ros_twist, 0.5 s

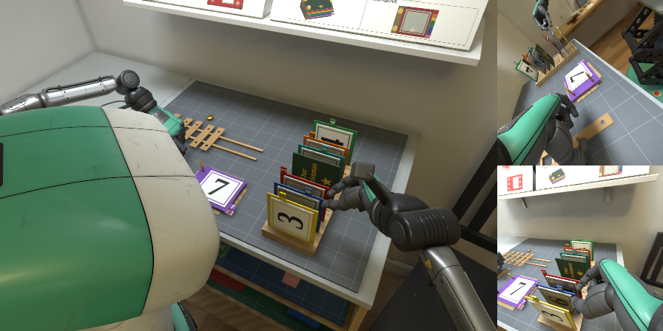R 481 6 167, -27 61 -74, 91 42 1, 5, tips 15 33 125, 15 61 126, 6 44 74, -10 40 66, -21 39 60. L 336 459 41, 0 1 -100, -42 91 1, 26, tips 16 -18 107, 16 -74 108, 6 -44 74, -10 -41 66, -22 -39 59. Base. Camera 142 -237 667, 38 59 -71, 81 -59 -6

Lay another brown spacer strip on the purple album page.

right_twist: {linear: {x: 0.000, y: 0.000, z: 0.000}, angular: {x: 0.00, y: 0.00, z: 0.00}}
right_gripper: {position: 0.004}
right_thumb: {thumb_x: 0.000, thumb_y: 0.000, thumb_z: 0.000}
right_index: {index_x: 0.000, index_y: 0.000, index_z: 0.000}
right_middle: {middle_x: 0.000, middle_y: 0.000, middle_z: 0.000}
right_ring: {ring_x: 0.000, ring_y: 0.000, ring_z: 0.000}
right_little: {little_x: 0.000, little_y: 0.000, little_z: 0.000}
left_twist: {linear: {x: 0.000, y: 0.000, z: 0.000}, angular: {x: 0.00, y: 0.00, z: 0.00}}
left_gripper: {position: 0.021}
left_thumb: {thumb_x: 0.001, thumb_y: -0.009, thumb_z: -0.001}
left_index: {index_x: 0.001, index_y: 0.004, index_z: -0.003}
left_middle: {middle_x: 0.002, middle_y: 0.000, middle_z: -0.002}
left_ring: {ring_x: 0.000, ring_y: 0.000, ring_z: 0.000}
left_little: {little_x: 0.002, little_y: 0.000, little_z: 0.000}
cmd_vel: {linear: {x: 0.000, y: 0.000}, angular: {z: 0.000}}
